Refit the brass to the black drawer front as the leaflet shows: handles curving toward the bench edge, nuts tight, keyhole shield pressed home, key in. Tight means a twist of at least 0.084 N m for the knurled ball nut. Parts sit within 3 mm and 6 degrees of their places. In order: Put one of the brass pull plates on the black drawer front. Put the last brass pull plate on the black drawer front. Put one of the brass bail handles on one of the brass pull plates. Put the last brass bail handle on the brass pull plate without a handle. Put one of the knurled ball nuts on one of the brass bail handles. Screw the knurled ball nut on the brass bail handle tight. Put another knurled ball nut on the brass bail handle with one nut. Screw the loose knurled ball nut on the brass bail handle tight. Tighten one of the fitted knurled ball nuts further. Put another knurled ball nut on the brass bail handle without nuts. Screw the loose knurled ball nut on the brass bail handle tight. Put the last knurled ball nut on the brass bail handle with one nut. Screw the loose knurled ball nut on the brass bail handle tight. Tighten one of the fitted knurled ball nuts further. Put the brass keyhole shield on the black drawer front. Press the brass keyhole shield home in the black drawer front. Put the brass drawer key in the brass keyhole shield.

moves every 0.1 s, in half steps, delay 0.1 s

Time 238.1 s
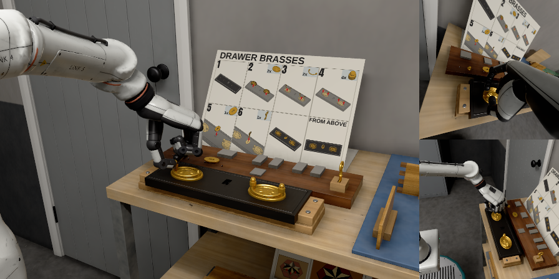C522 R479604466500600501587500550000t511554655i538577656m509563602r486559591l470556582e428520347

Rt506506499i496494498
Rt505503499
Ri497497498
Rt506502498i496497498
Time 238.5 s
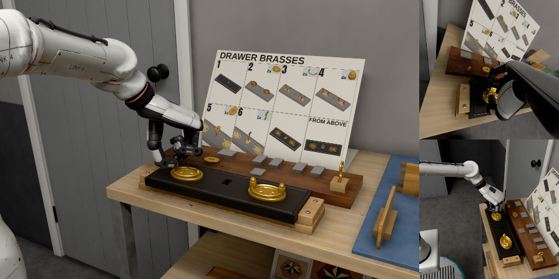C522 R479604466500600501587500550000t514555655i535576657m509563602r486559591l470556582e428520347

Rt507502498i496497498
Rt508502498i496497498
Rt508503497i496497497
Rt507504497i495497497
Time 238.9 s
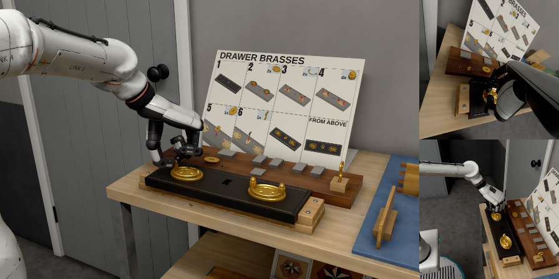C522 R479604466500600501587500550000t520552655i530579657m509563602r486559591l470556582e428520347

Rt507504497
Rt505505498
Rt502498500i500501500
Rt501495500i499505500
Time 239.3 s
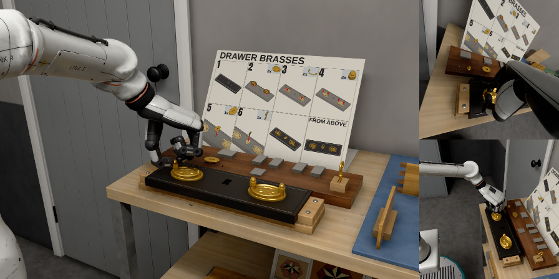C522 R479604466500600501587500550000t525551654i526580657m509563602r486559591l470556582e428520347

Rt500495500i500505500
Rt495497500i503503500
Rt490501500i509498500
Rt487505500i511495500
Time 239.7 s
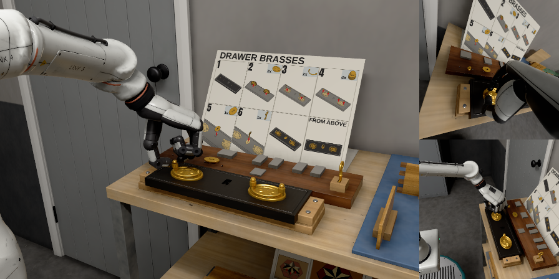C522 R479604466500600501587500550005t520547655i530584657m509563602r486559591l470556582e428520347

Rt491507500i509494500
Rt497506500i503495499
Rt503506499i498494498
Rt505506499i495493498
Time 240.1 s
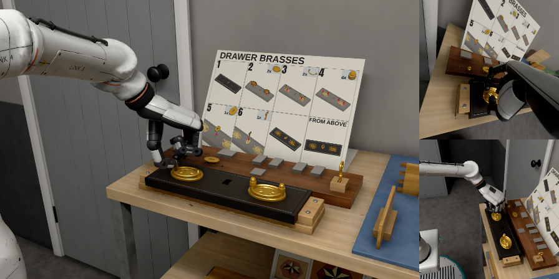C522 R479604466500600501587500550000t512555654i537576656m509563602r486559591l470556582e428520347

Rt505504499i496495499
Rt505503499i497497499
Rt506503498i497498498
Rt507502498i496498498
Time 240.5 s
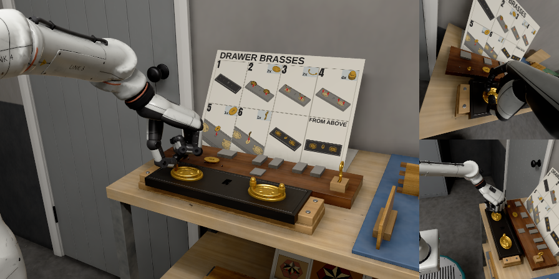C522 R479604466500600501587500550000t514554655i535576657m509563602r486559591l470556582e428520347

Rt507503498i495498498
Rt507503498i495497498
Rt507503497i495497497
Rt507504497
